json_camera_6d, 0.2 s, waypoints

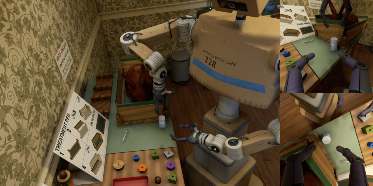R 117 84 1242, 12 79 61, -44 59 -68, 56, tips 0 -36 146, 0 36 146. L 195 199 1177, -68 -13 72, 67 -52 53, 66, tips 0 42 146, 0 -41 147. Base. Camera 984, -12 -78 -61
{"right": {"position": [0.117, 0.084, 1.242], "rotation": [0.889, 0.187, -0.419, -0.443, 0.590, -0.675], "gripper": 0.056, "thumb": [0.000, -0.036, 0.146], "index": [0.000, 0.036, 0.146]}, "left": {"position": [0.195, 0.199, 1.177], "rotation": [-0.306, -0.846, -0.436, 0.668, -0.517, 0.535], "gripper": 0.066, "thumb": [0.000, 0.042, 0.146], "index": [0.000, -0.041, 0.147]}, "base": [0.000, 0.000, 0.000]}

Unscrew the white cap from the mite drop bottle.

{"right": {"position": [0.119, 0.101, 1.255], "rotation": [0.889, 0.187, -0.419, -0.443, 0.590, -0.676], "gripper": 0.056, "thumb": [0.000, -0.036, 0.146], "index": [0.000, 0.036, 0.147]}, "left": {"position": [0.197, 0.217, 1.190], "rotation": [-0.306, -0.846, -0.437, 0.668, -0.518, 0.535], "gripper": 0.066, "thumb": [0.000, 0.041, 0.146], "index": [0.000, -0.041, 0.147]}, "base": [0.000, 0.000, 0.000]}
